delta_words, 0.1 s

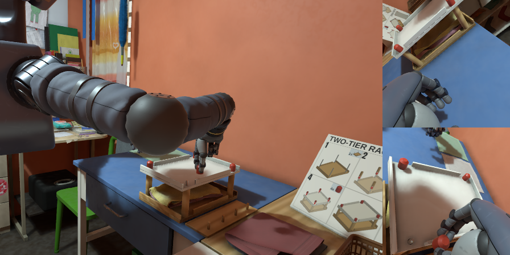R 47 262 797, -3 100 0, -12 0 99, 15, tips 15 30 124, 24 60 125, 7 59 125, -10 43 56, -22 41 51. L -223 335 1213, 0 100 0, -71 0 70, 36, tips 15 -22 124, 21 -72 125, 4 -72 125, -12 -73 122, -27 -74 109. Base. Camera 432, 1 18 98, 100 -7 0

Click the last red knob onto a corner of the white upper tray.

R left 12 near 4 ccw 8 close 15t501510497i499495498m500496499r500499500l501499501 L right 0 close 1t500500500i500500500m500501500r500500500l500501500 B500500500
